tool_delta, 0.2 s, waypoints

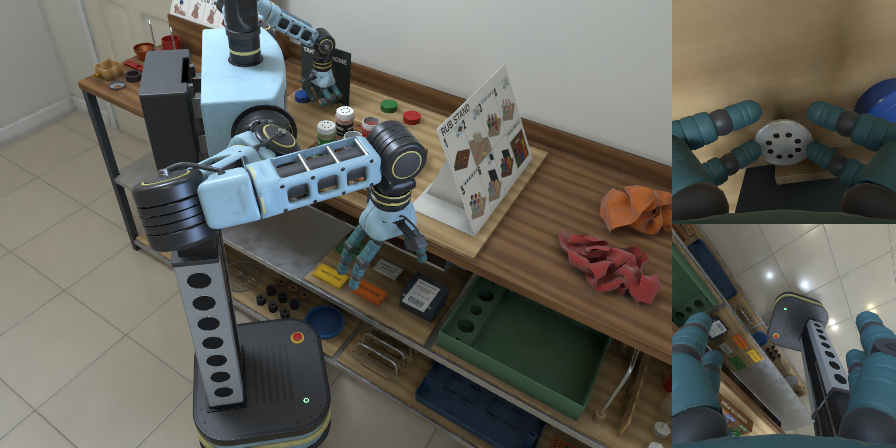R 92 652 625, 0 100 0, -88 0 -47, 112, tips 19 -66 131, 19 66 131, -19 66 131, -19 -66 131. L -27 937 1625, 0 100 0, -69 0 73, 30, tips 19 23 109, 19 -23 109, -19 -26 110, -19 26 110. Base. Camera 966, 1 67 74, 100 -2 0

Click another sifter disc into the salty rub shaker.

R500500500t500500500i500500500m500500500r500500500 L503495460500500500501t500500500i500500500m500507496r500493496 B500500500
